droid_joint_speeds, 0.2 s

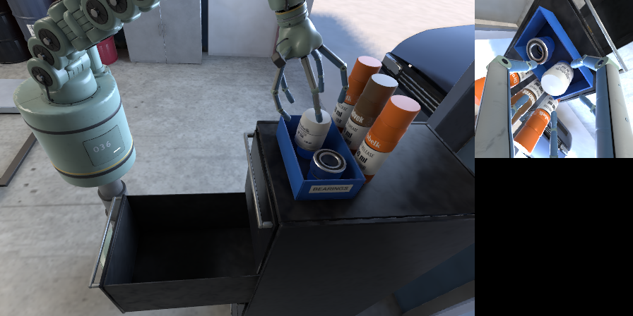R joints -24 20 0 0 1 31 -109, 680 300 811, 39 21 -90, -66 74 -12, 117, tips 0 -65 192, 62 -20 191, 38 52 192, -38 52 191, -62 -20 192. Torso joints 488. Camera 860 -244 1163, -40 57 -72, 77 64 8

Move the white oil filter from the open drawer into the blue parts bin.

[0.05, -0.24, -0.03, 0.35, 0.00, -0.22, -0.02, 0.35, 0.000, 0.000, 0.000, 0.000, 0.000, 0.000, 0.000, 0.000, 0.000, 0.000, 0.000, 0.000, 0.000, 0.000, 0.000, -0.001]
